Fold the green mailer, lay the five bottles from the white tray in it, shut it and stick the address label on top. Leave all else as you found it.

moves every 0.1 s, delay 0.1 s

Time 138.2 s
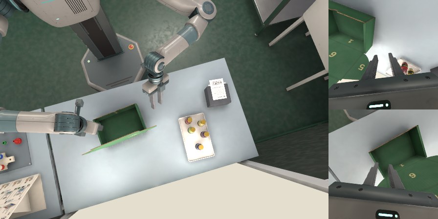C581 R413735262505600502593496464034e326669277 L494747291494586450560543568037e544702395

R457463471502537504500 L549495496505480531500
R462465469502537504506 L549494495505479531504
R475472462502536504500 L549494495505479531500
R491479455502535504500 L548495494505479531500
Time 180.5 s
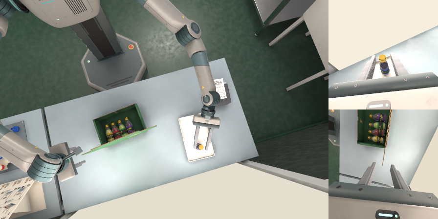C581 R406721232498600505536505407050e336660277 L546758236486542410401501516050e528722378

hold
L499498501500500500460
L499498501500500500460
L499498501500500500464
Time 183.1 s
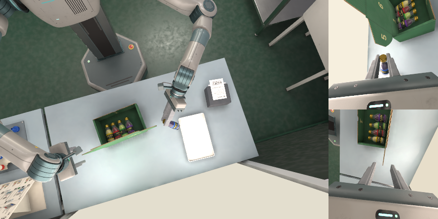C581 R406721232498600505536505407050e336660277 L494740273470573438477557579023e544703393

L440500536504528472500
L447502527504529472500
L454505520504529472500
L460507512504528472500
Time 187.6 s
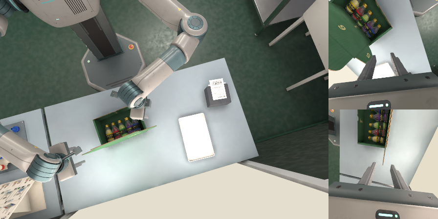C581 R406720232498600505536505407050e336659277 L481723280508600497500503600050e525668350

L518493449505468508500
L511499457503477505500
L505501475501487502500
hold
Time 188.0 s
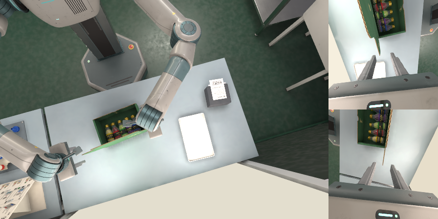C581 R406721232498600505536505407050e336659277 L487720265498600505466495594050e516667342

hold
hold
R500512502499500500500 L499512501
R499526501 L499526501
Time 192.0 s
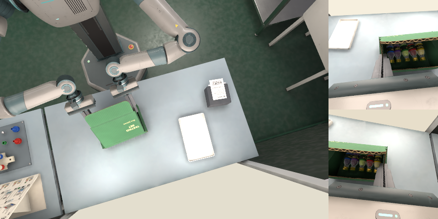C581 R410754266526569433406503467002e316691280 L461755286526569433408497461002e523705358

R499502502498501499500
L500500501
hold
R498497504502499501500
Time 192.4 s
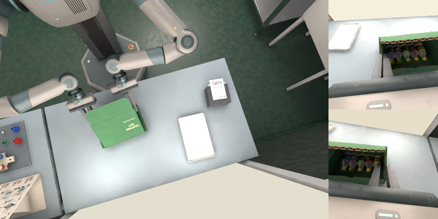C581 R410756267527566430406504467018e317691280 L461756286527566430408496461002e523706358

R490484518509497506500
R479470531515494511500
R465465527510487513500
R456469513502479513508e442456509
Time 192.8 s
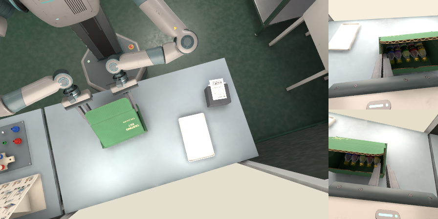C581 R404748274525576440408499461018e312682279 L461756286527566430408496461002e523706358

R458472497496473512500e433457516
R468470488494471512513e439456519 Le502497500
R483465486497470514500
R495460486500471517514
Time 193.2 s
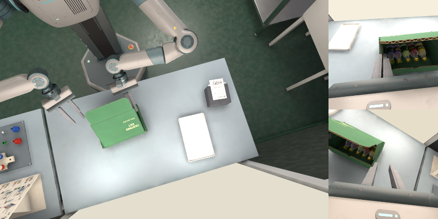C581 R392738271532578446427484433040e291667285 L461756286527566430408496461002e523706358

R502456487502471519500
R504455488503472519513
R504454489503472519500e506449507
R506455491503472519508e513453505
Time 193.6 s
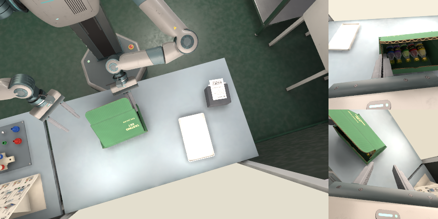C581 R392723266530586459459473413067e289648288 L461756286527566430408496461002e523706358

R515461497503471519500e529460499
R528470505503472519500e545466493
R544482516503473518500e564472488
R556491524503474517500e579479486
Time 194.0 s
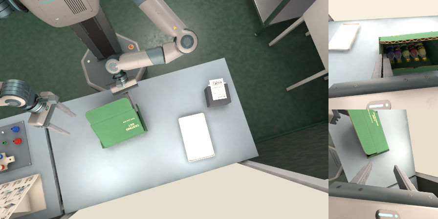C581 R400712267521593472497472404075e302635287 L461756286528566430408496461002e523706358

R564497529502475516500e588484488
R566502530502477515500e591491492
R564511530502482512500e588498497
R559518527501487509500
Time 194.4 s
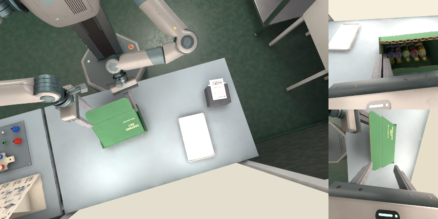C581 R423713276510597479528477407075e333630284 L461756286527566430408497461002e523706358

R540516519
R520509510500497501500
hold
hold
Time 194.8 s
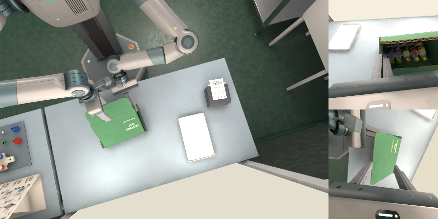C581 R434717281507598480535479409075e346632284 L461756286527566430408496461002e523706358

hold
R501505499
R503511497
R502513499
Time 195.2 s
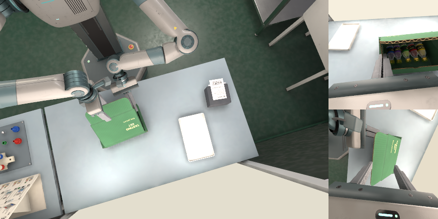C581 R434719280508598481535479409075e346633283 L461756286527566430408496461002e523706358

R500511502 L500499501500500501516
hold
R499503501
hold
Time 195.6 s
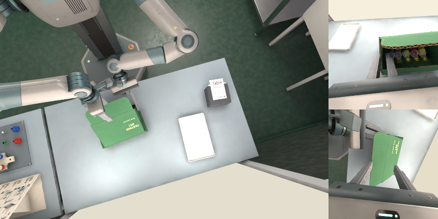C581 R434721281507598481535480409075e347635283 L461756287527566430408496461018e524706358

L499497503502500500500
L497484519511502502500
L497470536521504505500
L516467542526505507500
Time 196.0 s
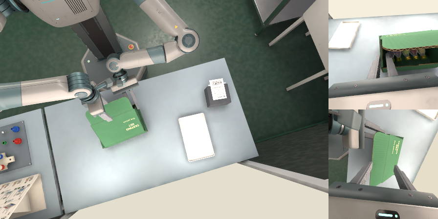C581 R434721281507598481535480409075e347635283 L461752292524574437407498462018e526701358

L539475535526504509504e542454539
L554487513524503510500
L556494487521501512505
L545499461519501512500
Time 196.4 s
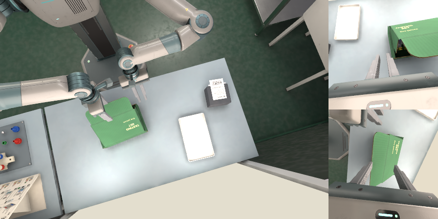C581 R434721281507598481535480409075e347635283 L476746298513591461406498466027e538687371

L532502444517500511506
L522503437515500509500
L517503437514500508512
L511504440512500507500
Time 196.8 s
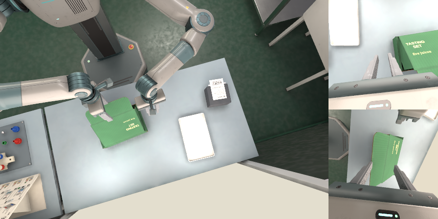C581 R434721281507598481535480409075e347635283 L486747277501598480406494465045e533685362

L504505444511500506500
L494507447510500505520
L474511454507500503500
L452515461505500502519
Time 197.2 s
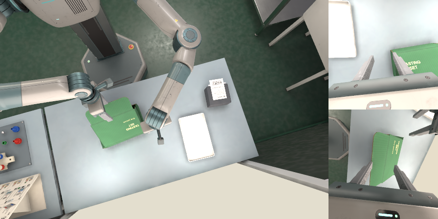C581 R434721281507598481535480409075e347635283 L485750258493600493407491464065e517684344

L437520468
L432524473501500500506
L438536481
L449545489
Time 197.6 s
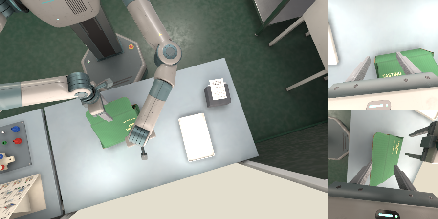C581 R434721281508598481535480409075e347635283 L464758248492600496407491464090e498688331

L467540499500500500500
R499502500498500500500 L483526504
R497506504491500497500 L494511505
R496511508484500495500 L498504504
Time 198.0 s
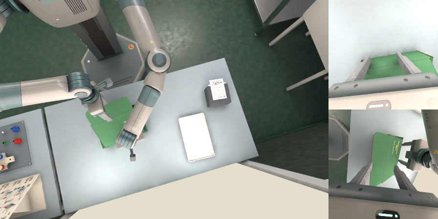C581 R434722281508597479535477409075e347634283 L455769248492600497407491464090e492694330

R495515511478500492500
R495516511474500490500
R496518509473500489500
R497519506474500490500
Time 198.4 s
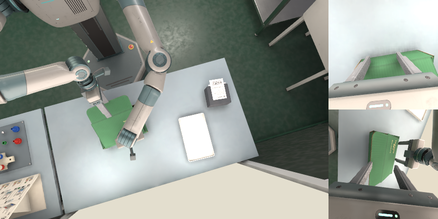C581 R432727285518587453531450419076e351633284 L455769248492600496407491464090e492694330

R500522500482500492500
R503525494e517524496
R504526490e511522496
R504526490499501500500
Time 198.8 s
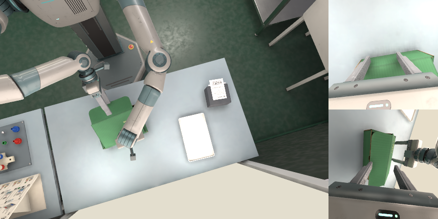C581 R432735285523578441528437427075e357640283 L455769248492600496407491463090e492694330

R504525489502500501500
R505524488503500502500
R505524486504500502500
R506522484505500502500
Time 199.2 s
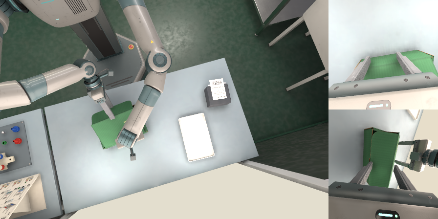C581 R434744281521580444529440425075e357646281 L455769248491600496407491464090e492694330

R506520482505500502500
R506516482504500501500
R504510487
R502505493
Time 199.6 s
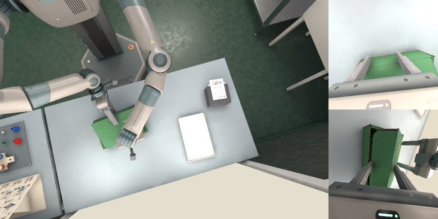C581 R436750275520584449530445422075e356650280 L455770248492600496407491464090e492694330

R501501498e504501501
hold
hold
R499501503500500500487
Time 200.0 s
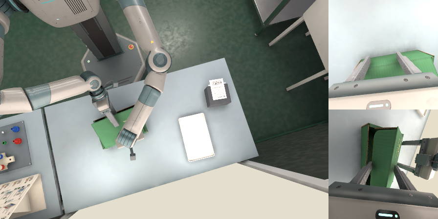C581 R436751275520584449530445422075e356650280 L455770248492600496407491464090e492694330

R497503506500500500484
R496506509502500501500
R496508510505500502493
R497508508508500503500
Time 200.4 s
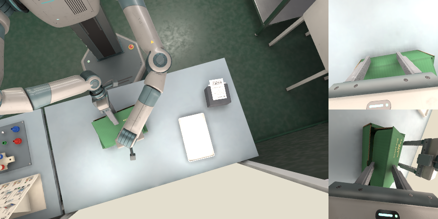C581 R435753276519585451531447421056e356651280 L455770248492600496407491464090e492694330

R497508507511500504504
R497508507515500506500
R497507507518500508505 L501495501500501499500
R497507507521500508500 L507474499499504498500
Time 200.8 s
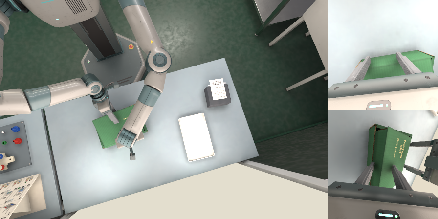C581 R434755279513593465534463414065e355651280 L455769248492600496407491464090e492694330

R497506508522500509495 L516451499497508495487
R496508508526500510500 L532442507495514492500
R497508509529500511500 L545447519493521488476
R498509508524500509500 L557462531492525485500
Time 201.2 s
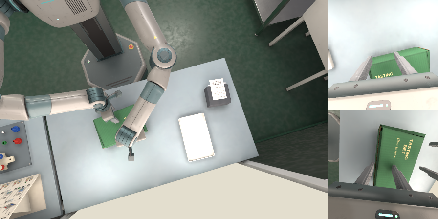C581 R433758281502600494536494407061e355656279 L464753250500600491402498479062e502684333

R499508507515500505500 L562474538491528484485
R499508506508500503500 L563482542491529483500
R498507506504500502500 L563485544491529483493
R498505505503500501500 L562488545492527484500
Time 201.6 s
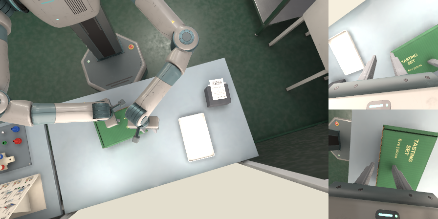C581 R433761282497600508536509407061e356661279 L486745263514596477402518512040e524678350

R498502504 L560491546493525486500e550491563
R498496503e502499501 L558496548494522487500e546493569
R498486502 L556499550494520489500
R495466500 L555501552495518489500
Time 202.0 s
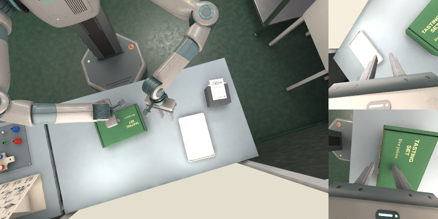C581 R433759283497600509536510407060e356660279 L508743279521591463414535536040e541676374

R490448496500500500512 L554502553495517490500
R473449486 L554502552495517490500
R457461476500500500513 L553502552494518490500
R444477468 L553501551494518489500
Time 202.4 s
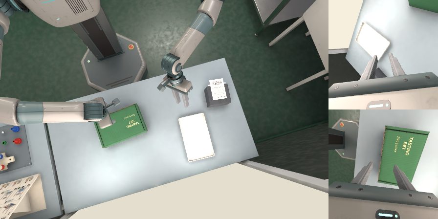C581 R426744279497600509536510407084e346651279 L528744297523585452428548551040e552676404

R439486465501500501511e448493498 L553501551494518489500
R437491465 L553501552494518489500
R438493465500500501511 L554502552494518490500
R438493464 L554502553494517490500
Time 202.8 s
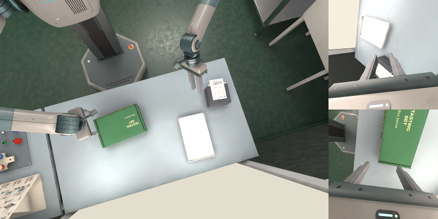C581 R405740267496599510536511407106e327649279 L546745315522578441448560560040e553675435

R438492464499500500511 L553502552494517489500
R440493465500500500500e458501506 L549505549494518489500
R442493467500500500512e462500507 L546509544494518489500
R444494468 L537523531494518489500
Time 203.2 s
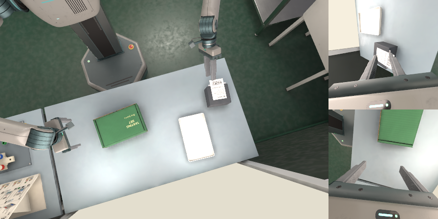C581 R384737254497599510536510407128e310649281 L564747332517571432469570565040e548671458

R444494468 L526541516494519489500
R454495474 L514543504495516490500
R471497484 L506528500
R488498494
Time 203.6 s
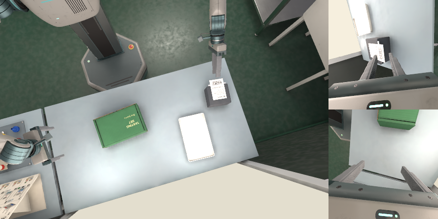C581 R368736245497599510536510407128e300650284 L572761335511565425489576564040e549672457

L500501501
hold
hold
hold
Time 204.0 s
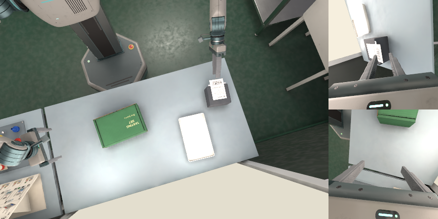C581 R367735245497599510536510407128e300650284 L572761336511565425490576564040e549672457

hold
L498498500
L497497499
hold
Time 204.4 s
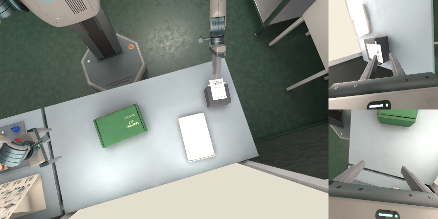C581 R367735245496599510536510407128e300650284 L572761335511565425490576564040e549672457

hold
hold
L500500491
L500501482
